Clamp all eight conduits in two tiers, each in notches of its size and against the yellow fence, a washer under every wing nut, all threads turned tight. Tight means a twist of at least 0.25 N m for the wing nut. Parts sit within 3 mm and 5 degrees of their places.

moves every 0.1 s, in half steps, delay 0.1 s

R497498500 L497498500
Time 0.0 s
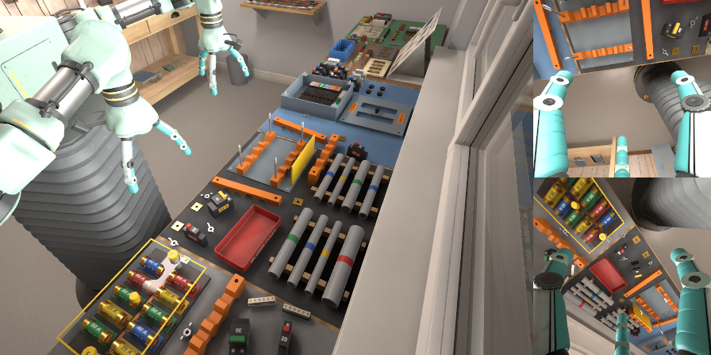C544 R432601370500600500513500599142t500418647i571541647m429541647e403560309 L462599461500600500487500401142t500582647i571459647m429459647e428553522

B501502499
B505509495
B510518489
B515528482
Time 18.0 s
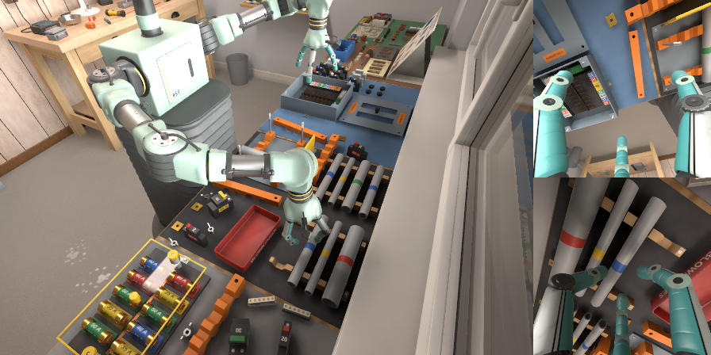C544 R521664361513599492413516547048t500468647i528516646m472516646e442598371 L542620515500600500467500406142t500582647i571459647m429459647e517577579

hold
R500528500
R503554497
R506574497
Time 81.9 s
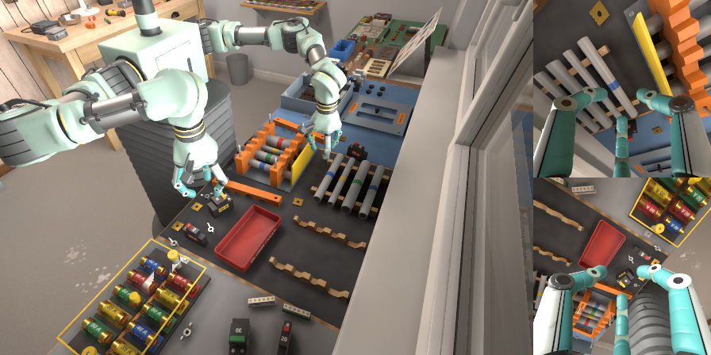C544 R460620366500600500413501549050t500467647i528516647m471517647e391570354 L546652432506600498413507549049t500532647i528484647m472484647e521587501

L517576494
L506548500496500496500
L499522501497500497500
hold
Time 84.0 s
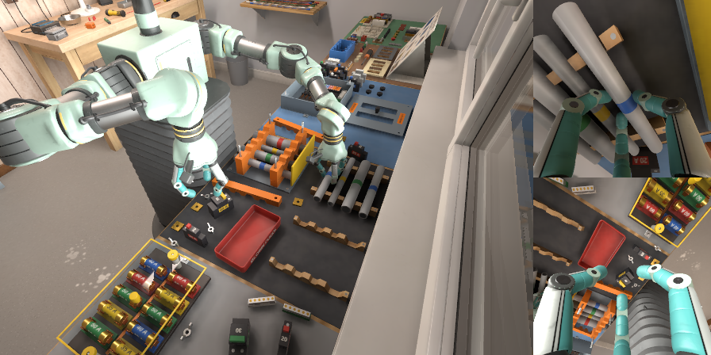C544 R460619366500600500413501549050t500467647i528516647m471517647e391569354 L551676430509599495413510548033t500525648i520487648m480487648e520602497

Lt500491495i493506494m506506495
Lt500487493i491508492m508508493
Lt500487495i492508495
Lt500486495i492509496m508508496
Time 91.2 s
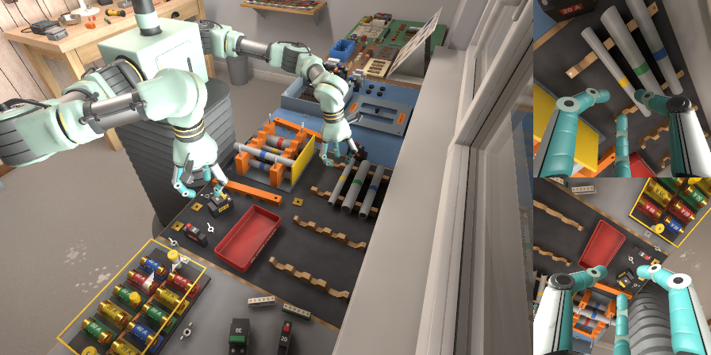C544 R460620366500600500413501549050t500467647i528516647m471517647e391569354 L555661428521597488583475450041t500529647i524486646m475486646e522606503

L501520501
hold
hold
hold
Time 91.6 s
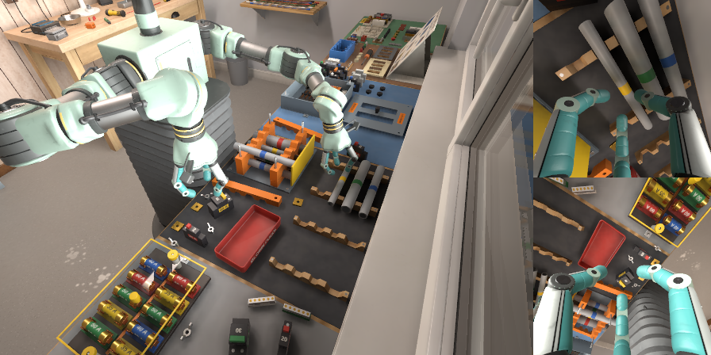C544 R460619366500600500413501549050t500467647i528516647m471517647e391569354 L556665428523597488585474453041t500529647i524485646m475486646e521607503

L504524501
L510550498
L513570496
L511568494
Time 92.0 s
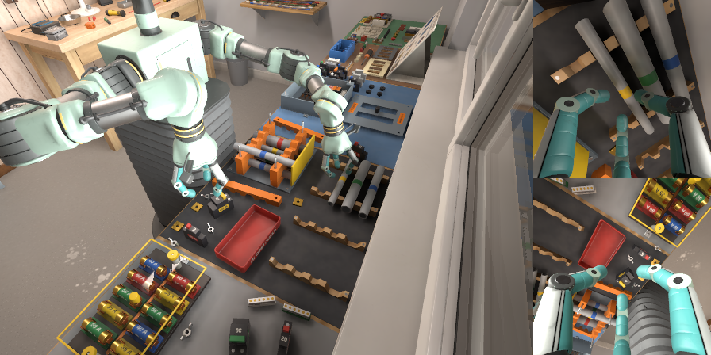C544 R460619366500600500413501549050t500467647i528516647m471517647e391569354 L557671427522597488585474453041t500529647i524486646m475486646e520611501

L508546497
hold
L501506501
hold
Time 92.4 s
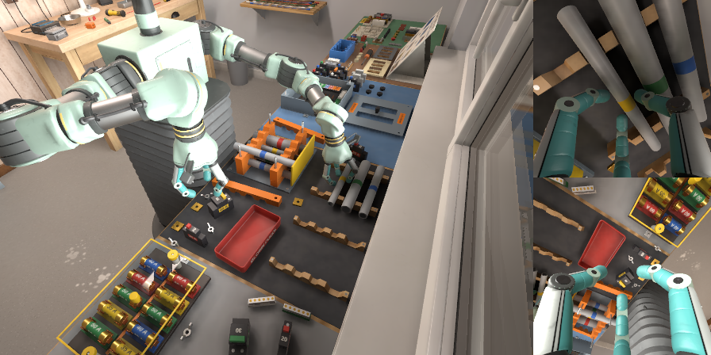C544 R460620366500600500413500549050t500467647i528516647m471517647e391569354 L558677427523597488585474453041t500529647i524485646m475486646e519614500

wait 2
Lt500496500i497502500m503502500
Lt500488500i490506500m509506500
Lt500488500m510506500
Lt500490500i490506500m510506500
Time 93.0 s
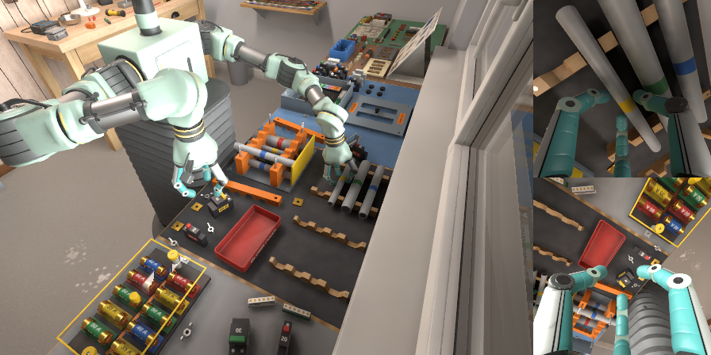C544 R460620366500600500413501549050t500467647i528516647m471517647e391569354 L558677426523597488585474453030t500523647i520488647m480488647e519614499

Lt500497498i498502499m502502499
Lt500493496i494505496m506504496
Lt500488494i490508493m510507493
Lt500487494i489508493m511508493
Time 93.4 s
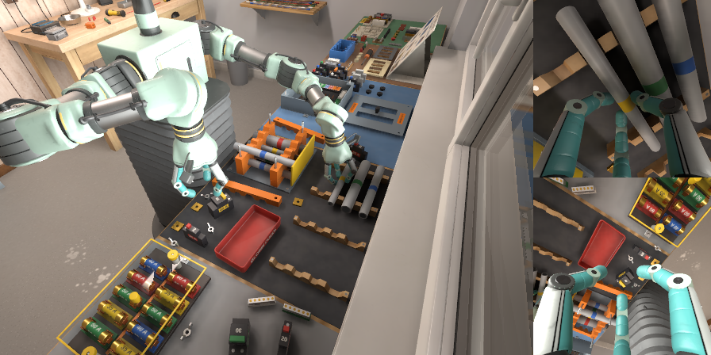C544 R460620366500600500413501549050t500467647i528516647m471517647e391569354 L558677427523597488585474453024t500522647i516489646m484489646e519614499

Lt500486494i489508494m510508494
Li492508495
Lm506507496
hold
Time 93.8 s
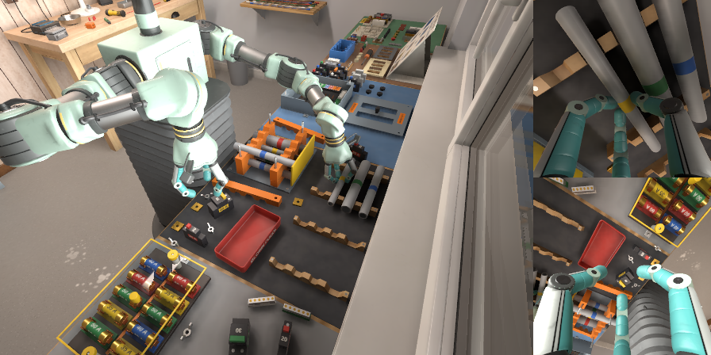C544 R460620366500600500413501549050t500467647i528516647m471517647e391569354 L558677426523597488585474453017t500522647i510490644m490490643e519614499

L497494503
L493476507
L489450509
L485410510499496501500
L482378510499490501500
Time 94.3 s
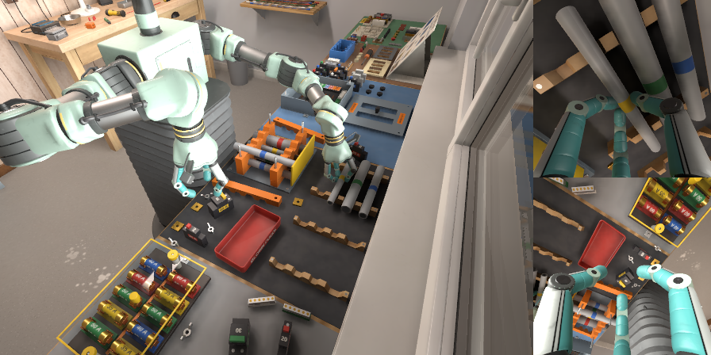C544 R460620366500600500413500549050t500467647i528516647m471517647e391569354 L557674427523597488585474453017t500521647i510490643m490490643e520611501

L473368516499476504500
L459376522497462509500
L433406532496444513500
L412434543496430516500
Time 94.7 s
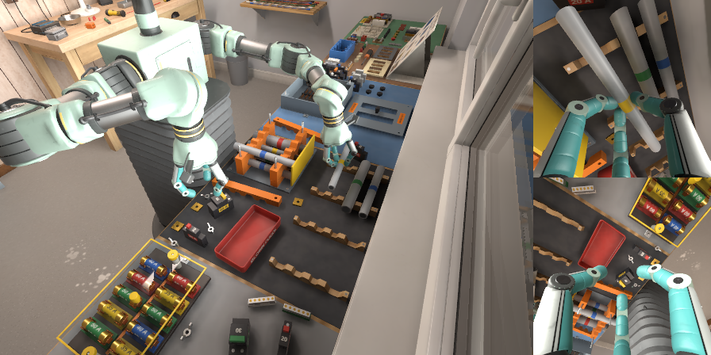C544 R460619366500600500413501549050t500467647i528516647m471517647e391569354 L553655429522597489590476465017t500521647i510490643m490490643e523600504

L392462551495422517500e513486535
L382478559496418518500e512500537
L377488562495416520500e510512532
L377492562495414520500e508522530
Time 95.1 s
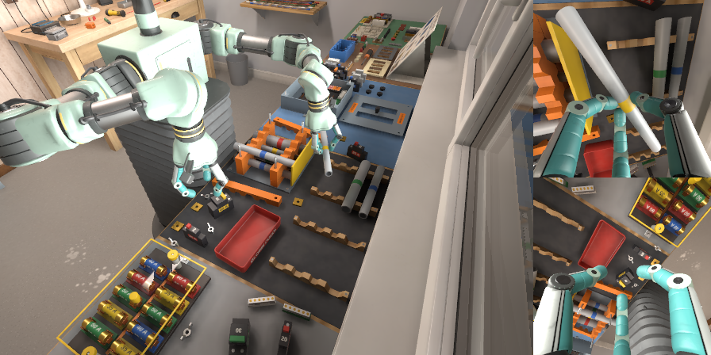C544 R460619366500600500413500549050t500467647i528516647m471517647e391569354 L537649436517598494599484504017t500521647i510490643m490490643e525598511

L375494560495414520500e508520532
L377494562495412520500e505524524
L375496560496412521500e505526527
L377496562496412521500e502532521
